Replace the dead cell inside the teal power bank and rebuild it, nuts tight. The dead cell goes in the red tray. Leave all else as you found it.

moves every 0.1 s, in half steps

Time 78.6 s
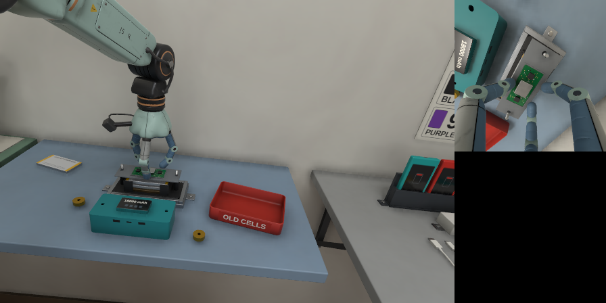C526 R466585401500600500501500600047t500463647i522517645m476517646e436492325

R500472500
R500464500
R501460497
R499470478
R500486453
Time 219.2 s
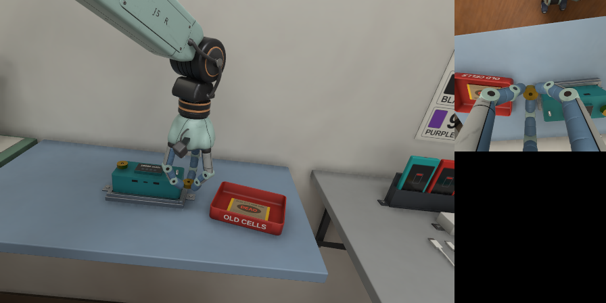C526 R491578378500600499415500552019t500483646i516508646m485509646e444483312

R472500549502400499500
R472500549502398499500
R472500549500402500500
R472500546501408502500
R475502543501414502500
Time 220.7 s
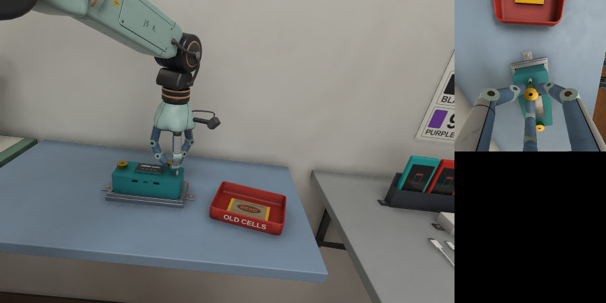C526 R480579398500600500434500425019t500483646i516509646m485509646e442493323

R511504499
R511504499
R509504500
R504506500
R502508499
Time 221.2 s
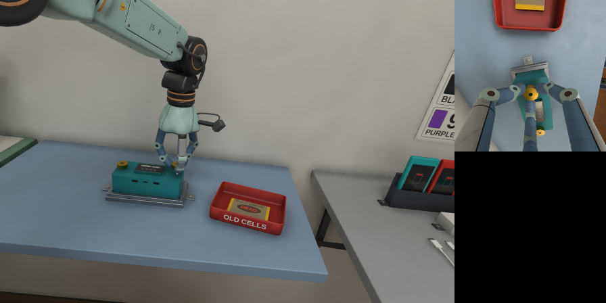C526 R482580398500600500434500425019t500483646i516509646m485509646e444494323

R500510500
R500510500
R500512500
R500510500
R500506500
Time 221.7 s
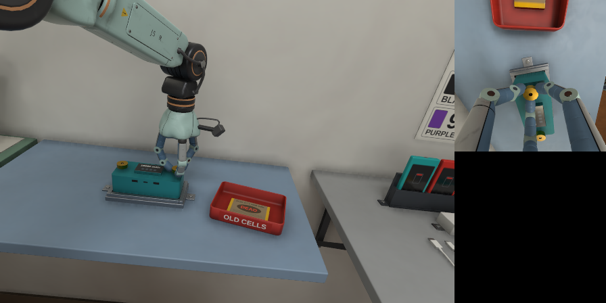C526 R482583398500600500434500425019t500483646i516509646m485509646e444495324

hold
R500500500
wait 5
R497500499499550498500
R496502497499600498500
R496502497500618500500
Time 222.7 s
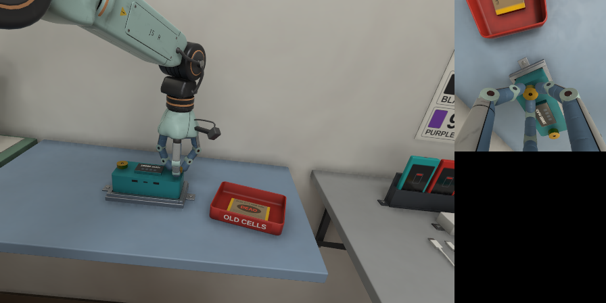C526 R482583398500600500417500444019t500482646i516508646m485509646e444494324

R497500499500618500500
R497500499498620501500
R497502499498620501500
R498502501500620500500
R498500501500620500500
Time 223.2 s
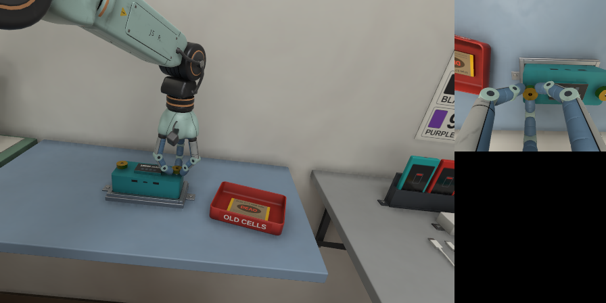C526 R482583397500600500413500549019t500482646i516508646m485509646e444495324

R498500501501620502500
R498502501501620502500
R498502501498620501500
R499500503498620501500
R501500502500620500500
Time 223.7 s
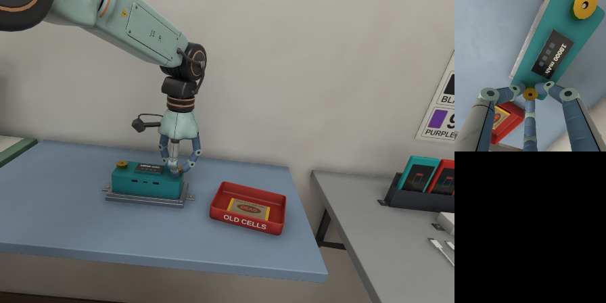C526 R482583398500600500517501599019t500482646i516508646m485509646e444495324

R500502500500620500500
R500500500500620500500
R502500499500618500500
R502502499500618500500
R502502499500622500500
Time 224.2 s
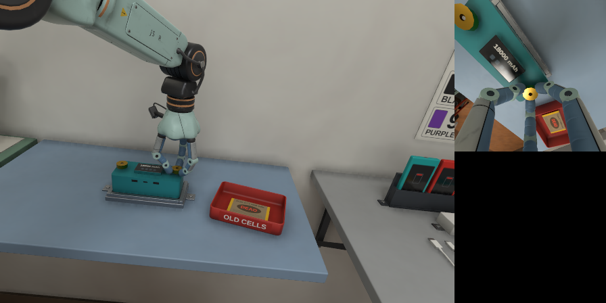C526 R482583397500600500596500528019t500482646i516508646m485509646e444495324

R502500499500620500500
R501500497500618500500
R501502497500618500500
R499502498500618500500
R499500498500620500500
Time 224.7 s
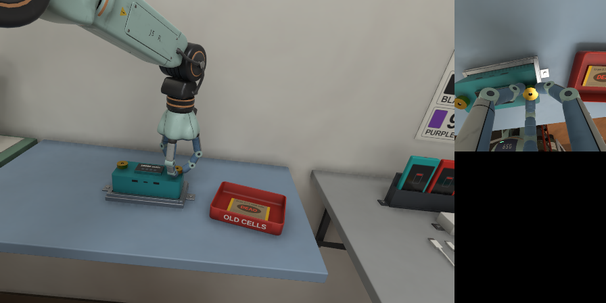C526 R482583397500600500567500426019t500482646i516508646m485509646e444494323

R499502498500620500500t501508496i489495495m508496496
R499502498500620500500t500503499i496498499m503498499
R499500498498602501500t500499500i501501500m499501500
R499502498498520501500t500497500i503502500m497502500
R501502497499430498500t500497500m497502500
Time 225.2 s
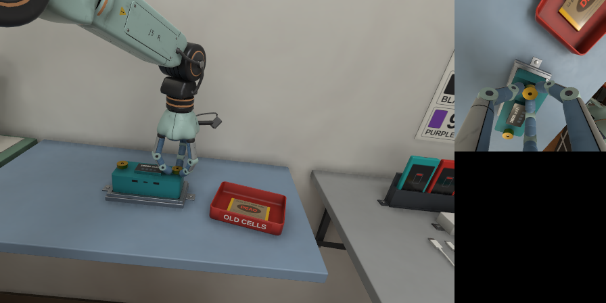C526 R482583397500600500492500400023t500480646i518509646m484509646e444494323

R502500499500388500500
R501500502500382500500
R501500502500382500500i501501500m499501500
R501500502500380500500t500499500m498501500
R501500502500380500500i501502500
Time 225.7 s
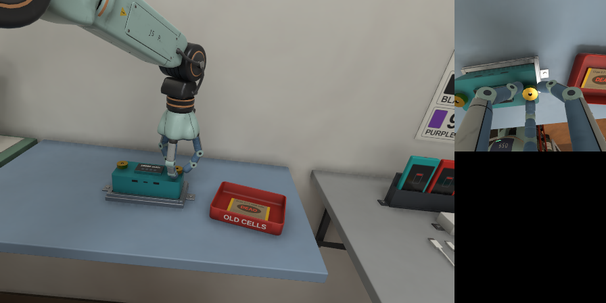C526 R482583397500600500584500446028t500477646i520510646m481511646e444494324

R500500500500382500500t500499500
R500500500501380502500t500499500m499500501
R501500502501382502500
R499500503500380500500
R499500503502380499500
